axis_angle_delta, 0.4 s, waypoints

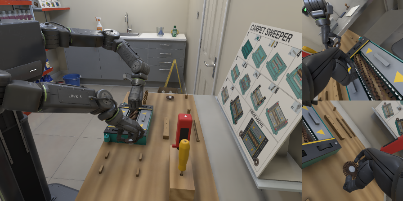R 558 33 88, 0 -1 -100, 85 53 -1, 27, tips 14 13 91, 13 67 92, 5 37 54, -8 35 49, -18 35 44. L 482 225 100, 0 0 -100, -15 99 0, 0, tips 14 -34 90, 16 -43 92, 6 -36 59, -9 -34 52, -18 -33 47. Base. Camera 826 -499 548, -30 85 -44, 94 34 1

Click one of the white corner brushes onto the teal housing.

right position: -10.7 2.8 0.7; rotation: 0.01 -0.01 -1.00 16.7; gripper: 1.3; thumb: 0.0 0.6 -0.2; index: 0.1 -0.9 -0.2; middle: 0.0 0.1 -0.1; ring: 0.0 0.1 -0.2; little: 0.0 0.0 0.0
left position: 0.1 0.0 0.0; rotation: 0.96 0.27 0.00 0.1; gripper: 0.0; thumb: 0.1 -0.1 -0.1; index: 0.0 0.3 -0.2; middle: 0.0 0.0 0.0; ring: 0.0 0.0 0.0; little: 0.0 0.0 0.0
base: 0.0 0.0 -0.1
